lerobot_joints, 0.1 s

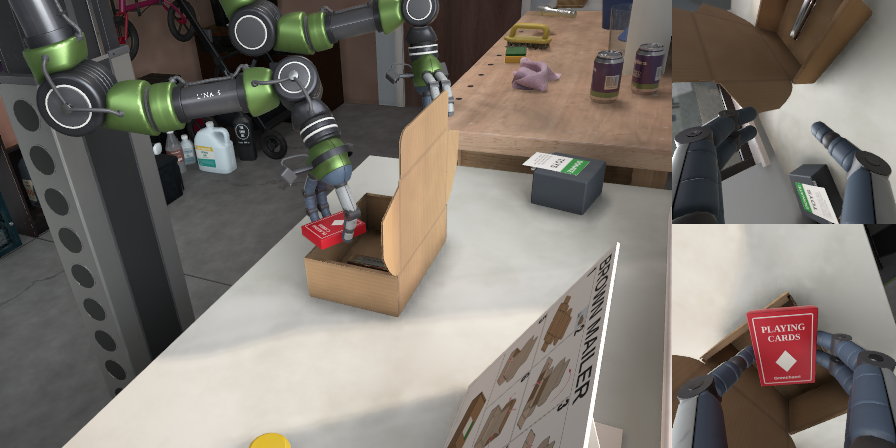R joints -25 2 93 -34 -73 -119, 498 -94 126, 0 0 -100, -84 54 0, 60, tips 0 -37 145, 12 40 147, -12 39 146. L joints 15 11 89 12 -96 -71, 590 224 201, 42 -67 -61, -32 52 -79, 60, tips 0 39 146, 12 -38 147, -12 -38 147. Torso joints 790. Base. Camera 883 -858 607, -39 78 -49, 91 40 -8
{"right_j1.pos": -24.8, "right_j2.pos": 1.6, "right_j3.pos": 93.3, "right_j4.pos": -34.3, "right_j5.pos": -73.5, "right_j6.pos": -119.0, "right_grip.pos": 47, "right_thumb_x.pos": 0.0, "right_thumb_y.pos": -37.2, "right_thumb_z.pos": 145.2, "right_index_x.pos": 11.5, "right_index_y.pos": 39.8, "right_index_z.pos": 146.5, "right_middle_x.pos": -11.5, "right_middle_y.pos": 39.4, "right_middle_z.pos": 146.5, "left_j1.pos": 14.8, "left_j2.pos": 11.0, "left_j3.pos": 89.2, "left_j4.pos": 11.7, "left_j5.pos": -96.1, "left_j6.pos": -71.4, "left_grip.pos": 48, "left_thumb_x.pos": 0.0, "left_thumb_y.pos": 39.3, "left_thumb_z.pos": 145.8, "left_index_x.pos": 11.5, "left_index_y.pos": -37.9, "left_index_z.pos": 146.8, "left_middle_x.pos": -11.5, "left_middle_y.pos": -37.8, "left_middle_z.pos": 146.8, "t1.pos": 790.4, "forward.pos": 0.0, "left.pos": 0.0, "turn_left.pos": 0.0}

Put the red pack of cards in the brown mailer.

{"right_j1.pos": -28.7, "right_j2.pos": 5.8, "right_j3.pos": 87.4, "right_j4.pos": -31.5, "right_j5.pos": -67.6, "right_j6.pos": -125.2, "right_grip.pos": 36, "right_thumb_x.pos": 0.0, "right_thumb_y.pos": -27.4, "right_thumb_z.pos": 143.9, "right_index_x.pos": 11.5, "right_index_y.pos": 30.2, "right_index_z.pos": 145.5, "right_middle_x.pos": -11.5, "right_middle_y.pos": 30.9, "right_middle_z.pos": 145.3, "left_j1.pos": 14.8, "left_j2.pos": 10.9, "left_j3.pos": 89.2, "left_j4.pos": 11.7, "left_j5.pos": -96.1, "left_j6.pos": -71.4, "left_grip.pos": 48, "left_thumb_x.pos": 0.0, "left_thumb_y.pos": 39.6, "left_thumb_z.pos": 145.8, "left_index_x.pos": 11.5, "left_index_y.pos": -38.3, "left_index_z.pos": 146.8, "left_middle_x.pos": -11.5, "left_middle_y.pos": -38.2, "left_middle_z.pos": 146.8, "t1.pos": 790.4, "forward.pos": 0.1, "left.pos": 0.0, "turn_left.pos": 0.0}
